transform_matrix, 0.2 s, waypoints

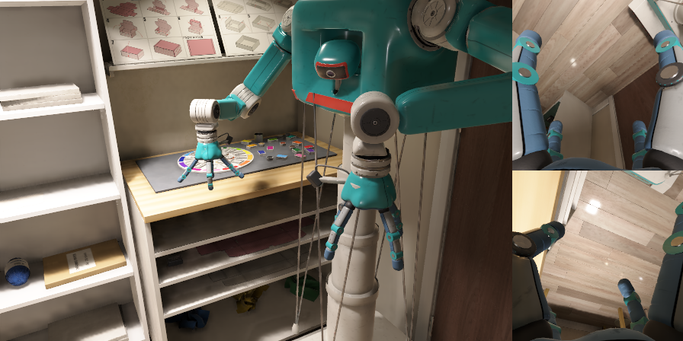R 399 -197 105, 0 0 -100, 38 93 0, 80, tips 0 -50 123, 93 0 111, 0 43 123, -93 0 112. L 344 423 198, 0 0 -100, 0 -100 0, 126, tips 0 73 123, 73 0 123, 0 -73 123, -73 0 123. Base. Camera 753 869 550, -40 -85 -35, -90 44 -4
right matrix: -0.927 0.375 -0.003 0.399 0.375 0.927 0.001 -0.197 0.003 0.000 -1.000 0.105; gripper: 0.080; thumb: 0.000 -0.050 0.123; index: 0.093 0.000 0.111; middle: 0.000 0.043 0.123; ring: -0.093 0.000 0.112
left matrix: 1.000 0.001 -0.002 0.344 0.001 -1.000 0.000 0.423 -0.002 0.000 -1.000 0.198; gripper: 0.126; thumb: 0.000 0.073 0.123; index: 0.073 0.000 0.123; middle: 0.000 -0.073 0.123; ring: -0.073 0.000 0.123
base: 0.000 0.000 0.000

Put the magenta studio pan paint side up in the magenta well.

right matrix: -0.861 0.508 -0.003 0.408 0.508 0.861 0.002 -0.265 0.004 0.000 -1.000 0.103; gripper: 0.061; thumb: 0.000 -0.042 0.123; index: 0.096 0.000 0.108; middle: 0.000 0.031 0.123; ring: -0.096 0.000 0.108
left matrix: 1.000 0.000 -0.001 0.344 0.000 -1.000 0.000 0.424 -0.001 0.000 -1.000 0.198
